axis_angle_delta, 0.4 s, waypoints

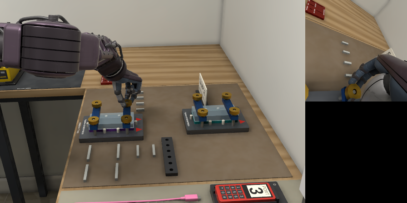R 482 -138 65, -1 0 -100, 86 52 -1, 18, tips 6 24 103, 20 53 105, 5 57 105, -8 34 50, -18 33 45. Base. Camera 190 -968 537, 36 80 -48, 91 -42 -2

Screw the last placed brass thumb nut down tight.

position: 0.2 0.0 0.1; rotation: 0.01 -0.03 -1.00 18.4; gripper: 0.2; thumb: 1.2 2.8 -1.2; index: -0.3 -1.4 -0.5; middle: 0.0 -1.6 -0.7; ring: 0.0 0.2 -0.3; little: 0.0 0.1 -0.2
base: 0.0 0.0 0.0
